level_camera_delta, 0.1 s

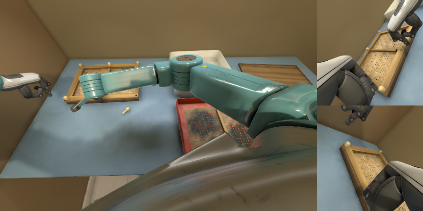R -277 453 330, -5 100 7, -58 -9 81, 0, tips 21 44 80, 17 46 124, 6 44 75. L -466 396 311, 4 100 8, -41 8 -91, 0, tips 21 -44 80, 17 -46 124, 6 -44 75. Base. Head -26 57. Camera 513, 0 84 54, 100 0 0

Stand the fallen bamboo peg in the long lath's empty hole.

R528480487500500500500t500500500i500502501m500500500 L500500500t500500500i499499501m500500500 B500500500
